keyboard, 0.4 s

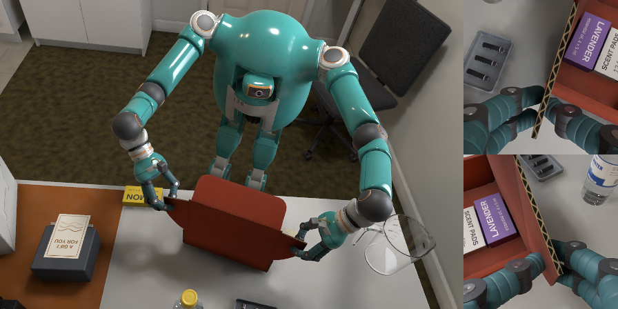R -68 804 496, 50 72 -47, -65 -4 -76, 0, tips 0 -4 143, 12 9 146, -12 14 145. L 269 804 388, -51 86 -5, -9 0 100, 0, tips 0 9 144, 12 -4 145, -12 -9 146. Base. Camera 991, 9 76 65, 99 -12 0

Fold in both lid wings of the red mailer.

R> d5 f1 w10 k1 e13 l1 L> d3 f1 w10 k1 q13 j3
